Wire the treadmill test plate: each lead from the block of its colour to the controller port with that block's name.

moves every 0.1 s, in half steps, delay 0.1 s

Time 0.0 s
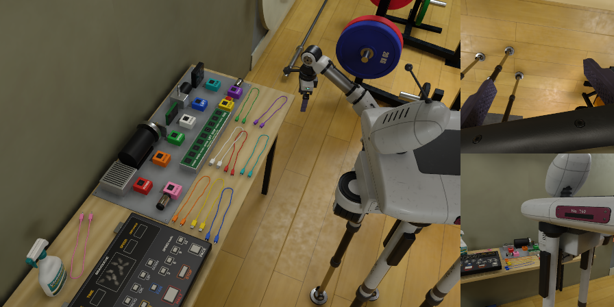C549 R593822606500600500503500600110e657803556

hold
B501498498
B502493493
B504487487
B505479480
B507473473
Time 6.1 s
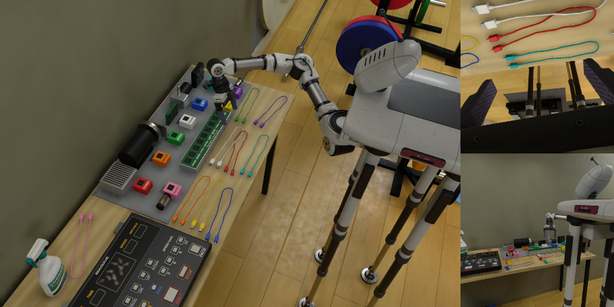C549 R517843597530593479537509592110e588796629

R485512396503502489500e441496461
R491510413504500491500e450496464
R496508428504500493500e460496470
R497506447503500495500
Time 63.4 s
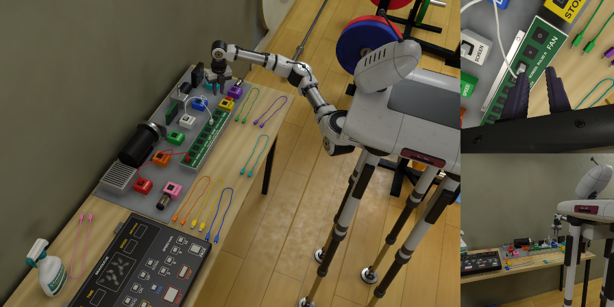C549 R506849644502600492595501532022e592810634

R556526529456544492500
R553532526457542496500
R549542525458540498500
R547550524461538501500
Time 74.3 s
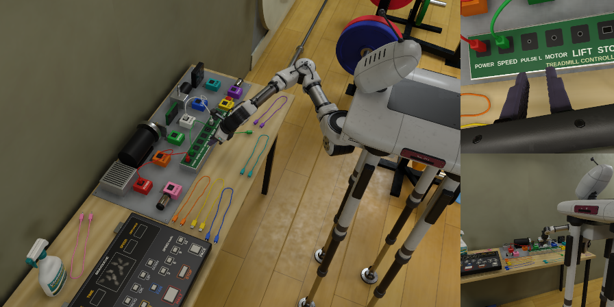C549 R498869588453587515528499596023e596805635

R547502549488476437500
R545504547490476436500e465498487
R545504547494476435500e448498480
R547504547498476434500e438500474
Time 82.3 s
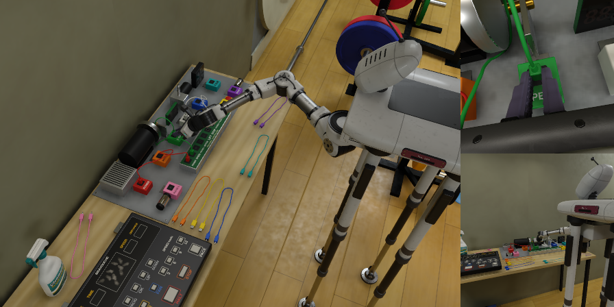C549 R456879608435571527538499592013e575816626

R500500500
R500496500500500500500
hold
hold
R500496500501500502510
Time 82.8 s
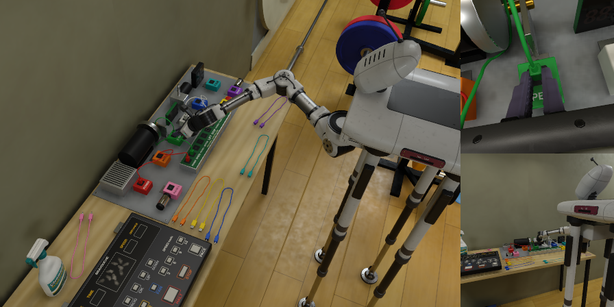C549 R456879608435571527538499592013e575815626

hold
hold
hold
hold
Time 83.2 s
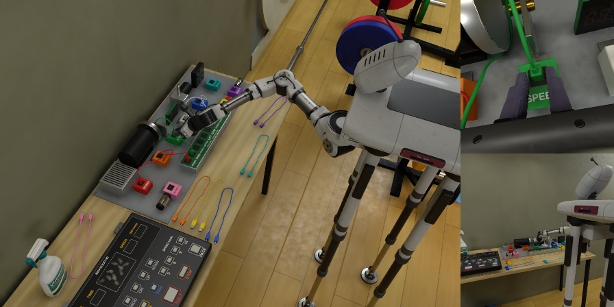C549 R456878608435571528538499592023e575815626

hold
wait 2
R519478493
R537450485499500498500
R549420482496504495500e530444510
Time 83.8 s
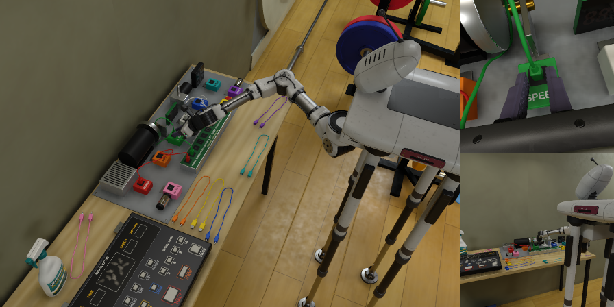C549 R457878608435571527538499592023e576814626

R544406481495510491500e523430500
R533400478491520484500e501424481
R520406469489528476500e475434464
R510424443483534470500e446450445
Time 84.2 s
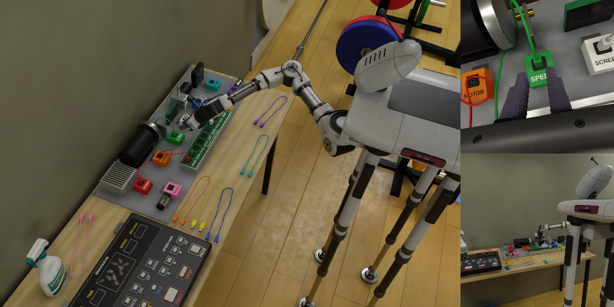C549 R466860604441575529544500590023e580801627

R507450415478538467500e426468432
R506474398473542466500e418486424
R505486394472544467500e416500420
R503496397468546468500e424516424
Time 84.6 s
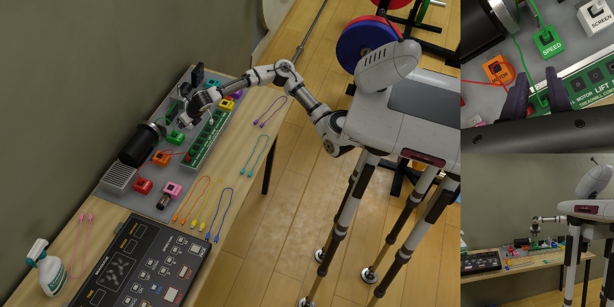C549 R467848589466590529566501575023e567794614

R502500398464548469500e431524426
R500502400459550472500e442528438
R502502399457550475500e456530448
R503502403455550480500e467534466
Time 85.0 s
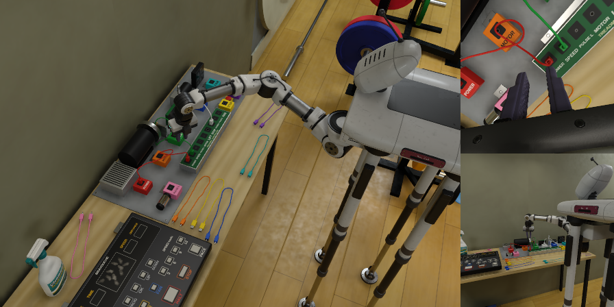C549 R468848568493599511587501549023e553798600

R503506401454550484500e478536481
R501510402451550489500e490540503
R500514400450550494500e499544519
R501526402451548497500e510556535
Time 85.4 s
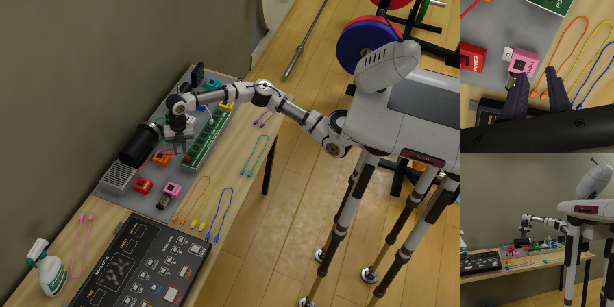C549 R468849548503598479599500516023e548805596

R503538401452546501500e514566542
R502554406456544505500e522574546
R501564410459542508500e522574541
R502576420463536509500
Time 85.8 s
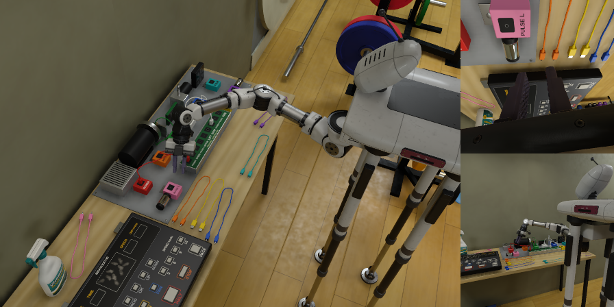C549 R468856528491586450599500484023e550817603

R504582428469530509500
R503582439479520508500e511558509
R502572449488512508500
R502546470493506504500
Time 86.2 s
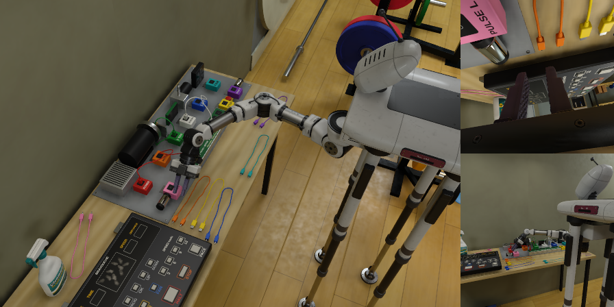C549 R468872513475573437593500463023e553831607

hold
hold
hold
hold
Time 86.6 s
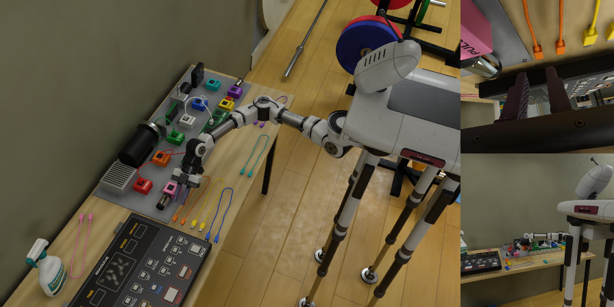C549 R468878510472570435592500460023e553835606

R492514479
R486528458
R487540448502502499500
R488542460
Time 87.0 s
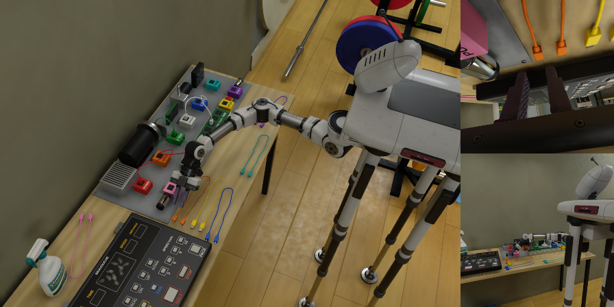C549 R467880506472571435592500461023e551836603

R493538475e489514478
R495536489e494514485
R499522496e498508494
Re502504501
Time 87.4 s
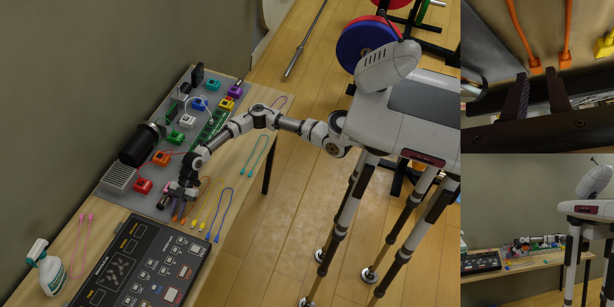C549 R465888500471571436591500459023e549839598

hold
R500498500500500500477
hold
hold
hold
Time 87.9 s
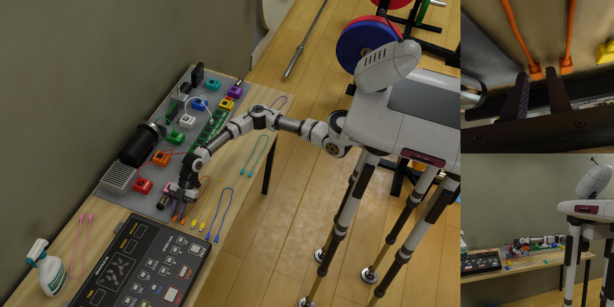C549 R465889500471571436591500460023e549839598

hold
hold
hold
hold
R501472504500498500500
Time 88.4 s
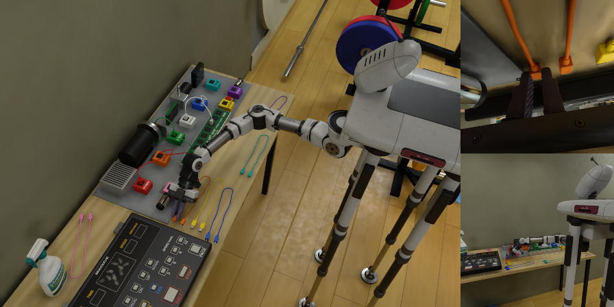C549 R465889500471571436591500460013e549839598

R507446510504496499500
R523430537512488497500e507446525
R543436561521478492500
R554446584528468490500
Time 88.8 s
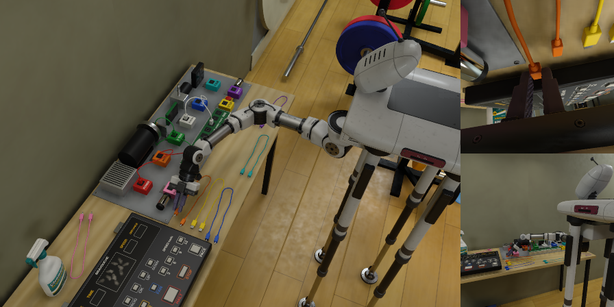C549 R468879504476575438593501464013e549834600

R561458588536462489500
R562470590543456492500e513432517
R561474588546454495500e509424508
R558476585549452498500
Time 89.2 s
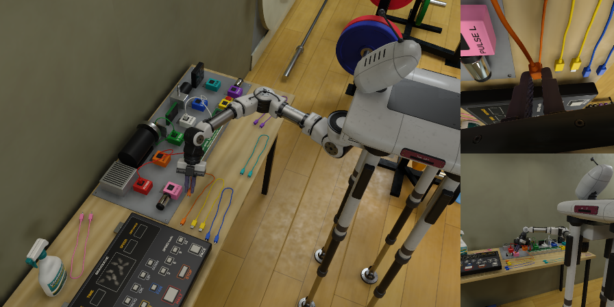C549 R480871521495589455600501491013e552822605

R556478579551450502500
R556480578550450506500
R554482578549450511500e524432510
R548482580548450515500e532432516
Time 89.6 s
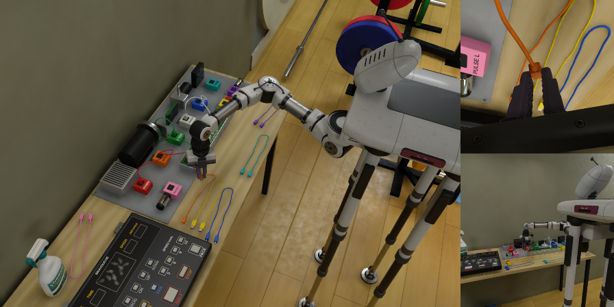C549 R491866537502599487597501524013e555809607

R542482581547450518500e539436520
R533486584544450523500e546450530
R526488588543450525500e553480545
R515490594538452531500e564492556
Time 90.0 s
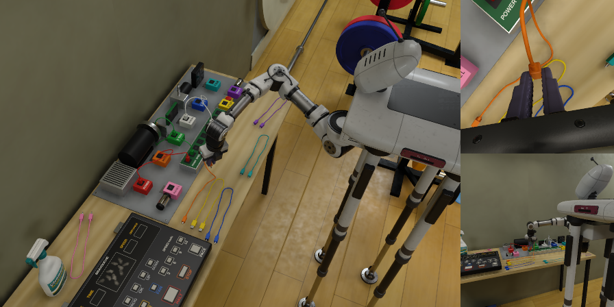C549 R499863553487598518582501557013e563796611

R505494596534454532500e573510564
R492496600530456533500e583520570
R484500603527456534500e593524569
R474506605522460533500e599520563
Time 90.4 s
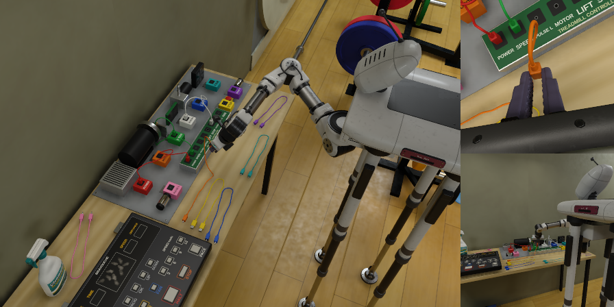C549 R500862573459586531560500580013e577798623

R467514603517466530500e597524555
R460528593511474524500e574536541
R454538578507482519500e545540526
R454546555505490511500
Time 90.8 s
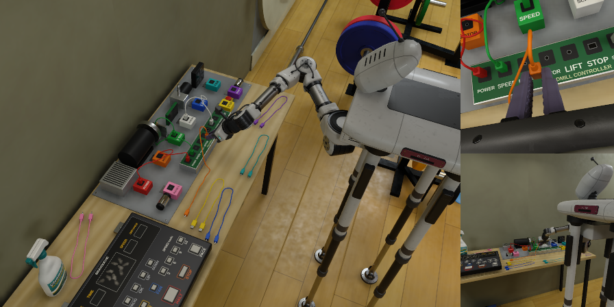C549 R493866593437573528541500591013e595803634

R458544533
R472530512500500500500
hold
hold
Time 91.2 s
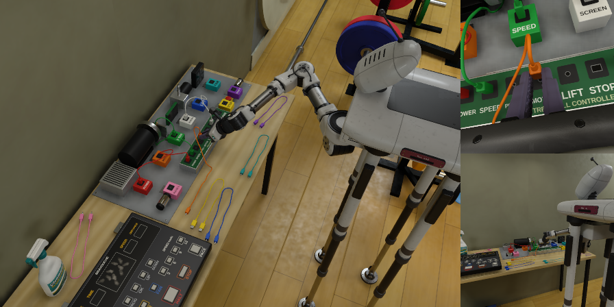C549 R486873599434570528538500592013e595810636

hold
hold
R501510502
R501518502
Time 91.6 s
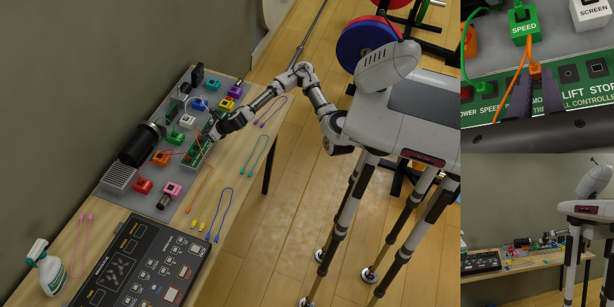C549 R486873599434570528538500592013e595810635

R500522500
R499518498
R500516500
R501514502
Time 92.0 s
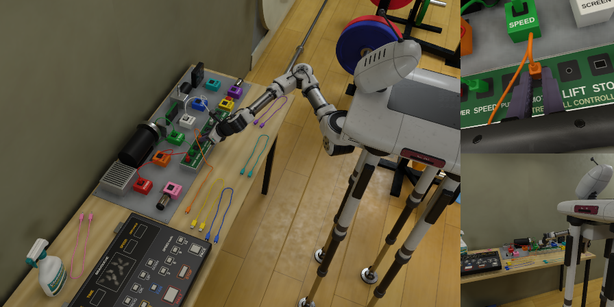C549 R487877599434570528538499592013e595813636

R500512500
hold
hold
R498512501e495494497
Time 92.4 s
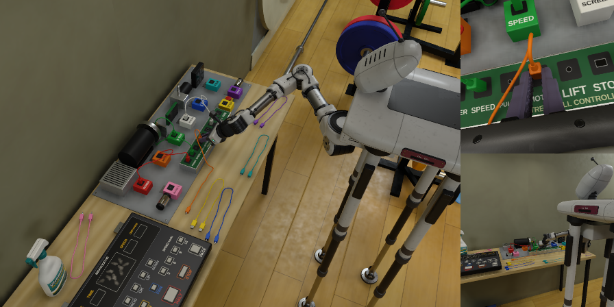C549 R487878599434570528538499592013e595814636

R498518501499500496500e496498499
R499526502498500494500
R499532502496500493500
hold
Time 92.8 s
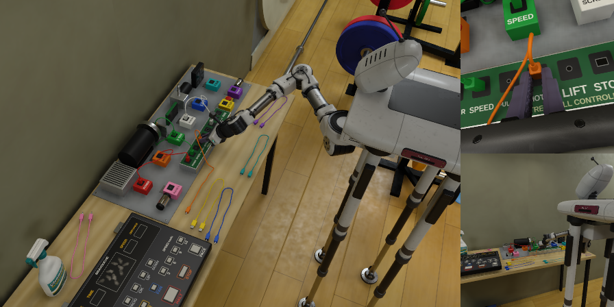C549 R487879599434570528538499592013e594814636

hold
R499514502
R498506501499500496500
R498502501499500498500
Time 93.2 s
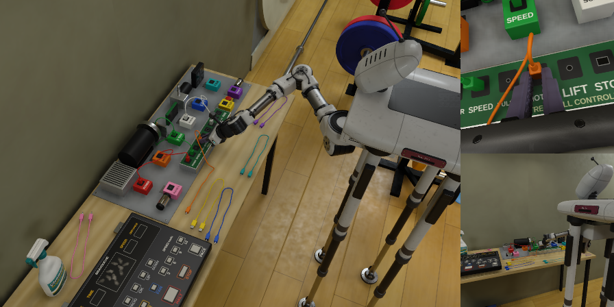C549 R487879599434570527538500592013e594814636

R498498501500500500500
R499498502501500502500
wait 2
R498498501500500500510
hold
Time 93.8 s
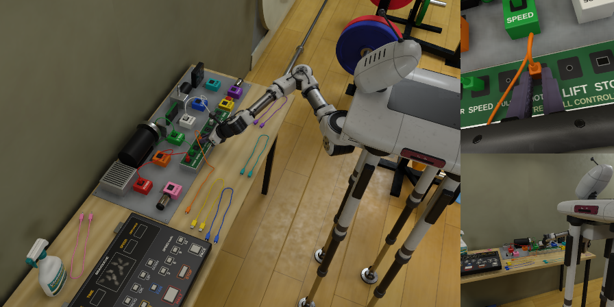C549 R487879599434570527538500593013e595815636

hold
hold
hold
R502500499
hold
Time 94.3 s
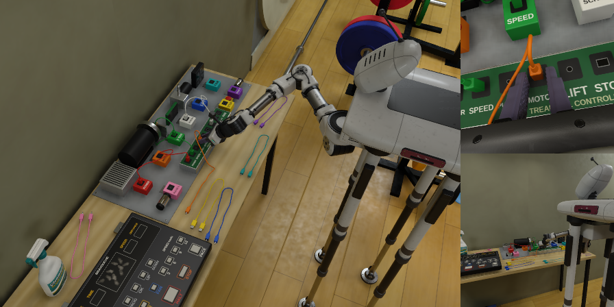C549 R486879599434570527538500593023e594814636

hold
hold
R516480491e508478500
R531460478500502500500
R535450455499506496500
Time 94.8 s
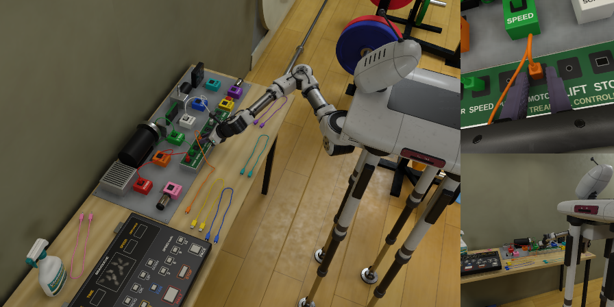C549 R487878599434570527538500593023e595813636

R524460433495512489500
R510474420490522480500e422470460
R500486421485532471500
R492492423479540464500
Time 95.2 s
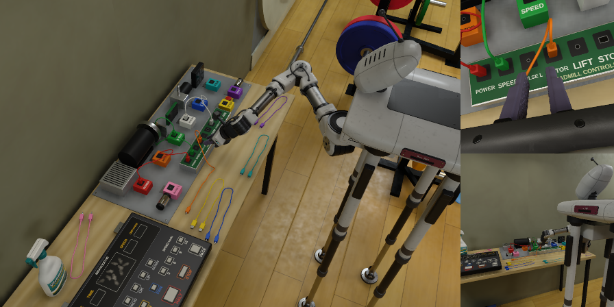C549 R493870587441575530545500589023e589807632

R491498428474544462500
R489500432469548463500e417514443
R489502434465548466500
R488502437461550467500
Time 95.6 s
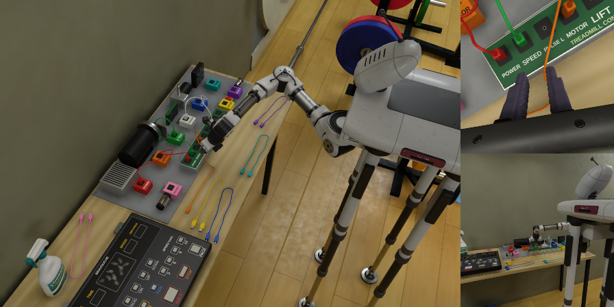C549 R491869572471592528570500572023e570807621

R489504439460550470500
R489502441457550475500
R489502441455550480500e479540483
R489502441451550483500e493544496
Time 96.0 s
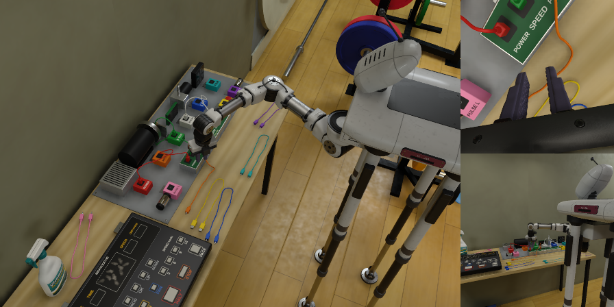C549 R488869560497600506590500543023e560815613

R487504441451550487500e499550502
R489506439450550492500e510562512
R488508437449550496500e520568519
R487512433449550502500e530572525
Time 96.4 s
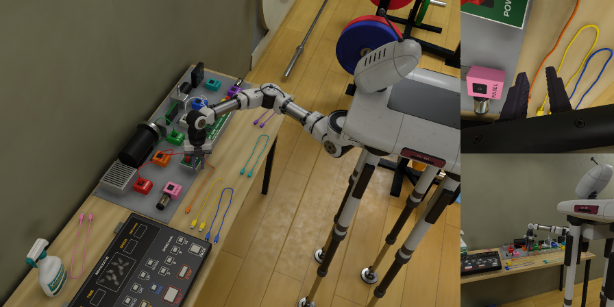C549 R486870547503596472600500509023e559825613

R486514429450548506500
R485518427455544509500
R487524425461540509500
R487530427471528508500
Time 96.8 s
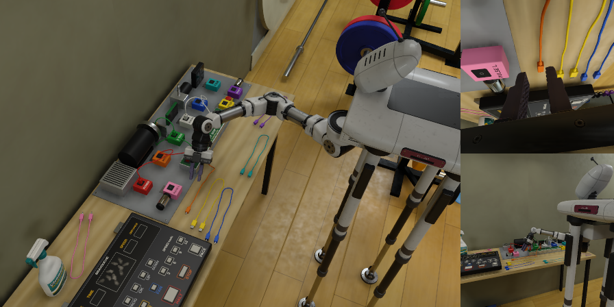C549 R483873534485581443597501476023e565840617

R489532434481518506500e501540487
R494522458e495518489
R497508482
R499500498
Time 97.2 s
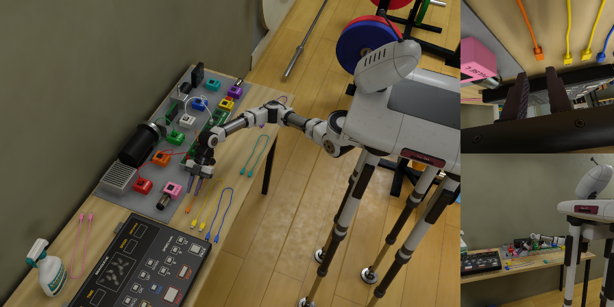C549 R480878521473571435592500462023e566849615

hold
hold
hold
R494514479
R488528458500498500500
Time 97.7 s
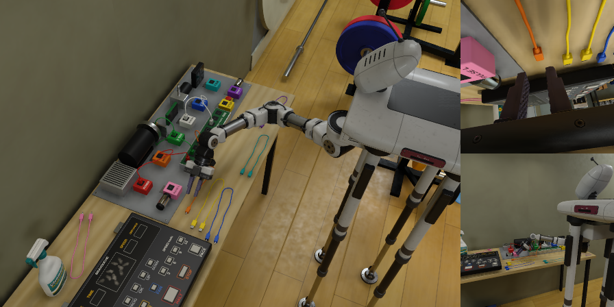C549 R480878521473571435592500462023e566849615

R485540448
R486542460500498500500
R493540475e491514482
R497534488
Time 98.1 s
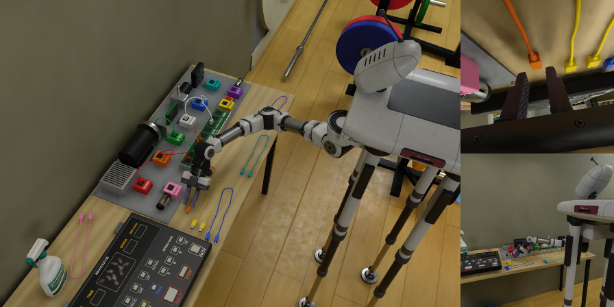C549 R477886512474571434593500463023e561852609

R498520494
R499508498
hold
R501500502500500500477
R500500500
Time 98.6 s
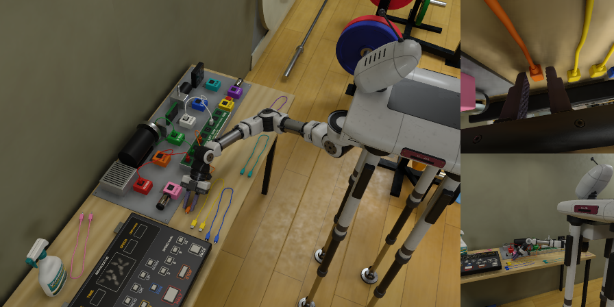C549 R477890511474571435593500463023e561854608

hold
hold
hold
hold
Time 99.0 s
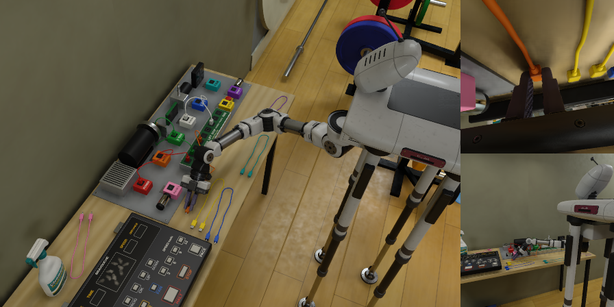C549 R477890511474571435593500463013e561854608

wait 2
R501472502
R500444506504496499500
R502420520512488497500e481440506
R504414536519480494500e476422503
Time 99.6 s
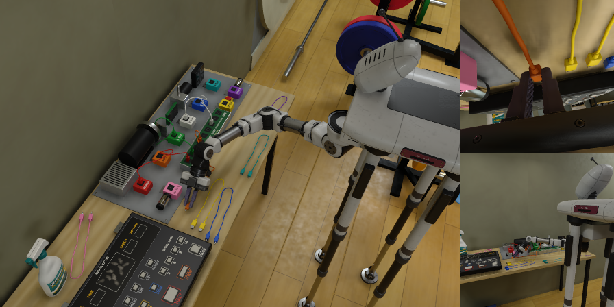C549 R477883512475572435594500465013e560851608

R507412554527472494500e472408498
R508414562535466492500e471404487
R507420567542460494500e468398476
R504426570544456495500
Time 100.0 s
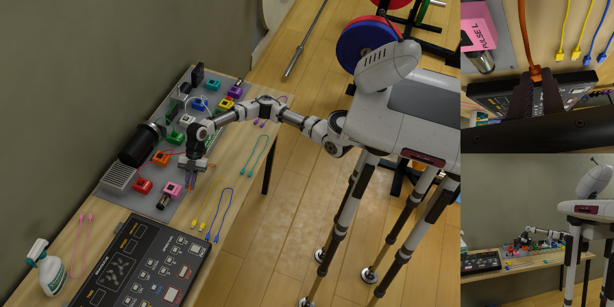C549 R479865522491585448599501484013e555834608

R494434573548454499500
R484442573549452503500
R471452573550452508500
R460464572549452513500
